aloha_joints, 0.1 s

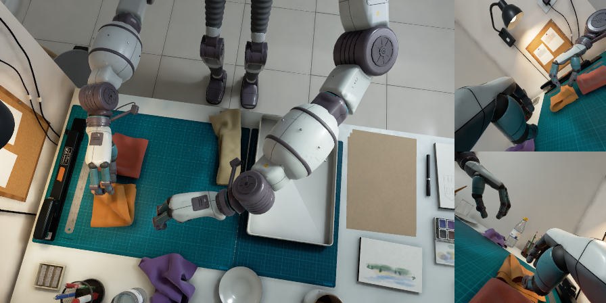R joints 20 13 2 94 37 -23 -23, 775 -284 60, 63 11 -77, 76 9 64, 30, tips 21 33 153, 30 83 154, 6 83 154. L joints 67 21 -61 64 -70 34 106, 855 -72 123, 31 -43 -85, -23 83 -51, 30, tips 21 -32 153, 30 -83 155, 6 -83 155. Torso joints 527. Base. Camera 924 78 1038, -29 -3 -96, -14 99 1
[1.170, 0.370, -1.056, 1.117, -1.219, 0.592, 1.842, 0.25, 0.021, -0.032, 0.153, 0.030, -0.083, 0.155, 0.006, -0.083, 0.155, 0.351, 0.229, 0.036, 1.633, 0.643, -0.405, -0.398, 0.25, 0.021, 0.033, 0.153, 0.030, 0.083, 0.154, 0.006, 0.083, 0.154, 0.527, 0.000, 0.000, 0.000]

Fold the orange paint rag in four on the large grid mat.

[1.170, 0.370, -1.056, 1.117, -1.219, 0.591, 1.842, 0.25, 0.021, -0.033, 0.153, 0.030, -0.082, 0.155, 0.006, -0.083, 0.155, 0.358, 0.253, 0.006, 1.602, 0.683, -0.359, -0.412, 0.26, 0.021, 0.033, 0.153, 0.030, 0.083, 0.154, 0.006, 0.083, 0.154, 0.527, 0.000, 0.000, 0.000]
